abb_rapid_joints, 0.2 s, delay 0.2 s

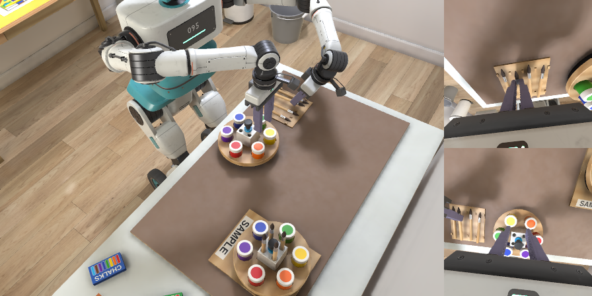R joints 118 12 -111 77 -60 83 -130, 500 -43 917, 0 -1 -100, 14 -99 1, 43. L joints 95 31 -102 72 -64 100 -132, 452 191 811, -44 -5 -90, 13 -99 0, 9. Torso joints 240. Base. Camera 1004 -636 1790, -47 39 -79, 70 72 -6
T_ROB_R: MoveAbsJ [117.8,11.8,-111.1,76.6,-60.3,83.5,-130.3], vmax, fine, tool0;
T_ROB_R: g_MoveTo 42.6;
T_ROB_L: MoveAbsJ [94.7,30.8,-102.2,72.4,-63.9,99.7,-131.6], vmax, fine, tool0;
T_ROB_L: g_MoveTo 9.4;
Set_torso [240.4];
Set_base [0.0,0.0,0.0];

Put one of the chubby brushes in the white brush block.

T_ROB_R: MoveAbsJ [123.9,28.6,-113.1,93.6,-61.2,83.9,-131.0], vmax, fine, tool0;
T_ROB_R: g_MoveTo 91.0;
T_ROB_L: MoveAbsJ [100.7,34.9,-99.2,89.5,-72.3,93.8,-124.9], vmax, fine, tool0;
T_ROB_L: g_MoveTo 0.0;
Set_torso [244.4];
